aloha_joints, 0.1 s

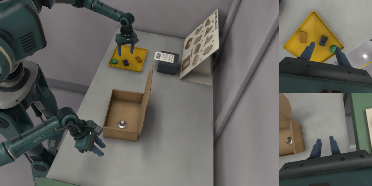R joints 3 49 -21 124 27 -76 41, 430 -281 128, 53 0 -85, -2 -100 -1, 26. L joints 36 59 -47 92 65 -85 -37, 445 383 98, 1 -1 -100, -87 -48 -1, 64. Torso joints 494. Base. Camera 552 -803 1016, 0 69 -72, 99 9 8
[0.634, 1.031, -0.815, 1.604, 1.140, -1.477, -0.650, 0.58, 0.056, 0.852, -0.375, 2.170, 0.463, -1.324, 0.718, 0.24, 0.494, 0.000, 0.000, 0.000]

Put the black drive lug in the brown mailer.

[0.622, 1.049, -0.820, 1.567, 1.154, -1.441, -0.782, 0.58, 0.056, 0.852, -0.375, 2.170, 0.462, -1.325, 0.718, 0.24, 0.494, 0.000, 0.000, 0.000]
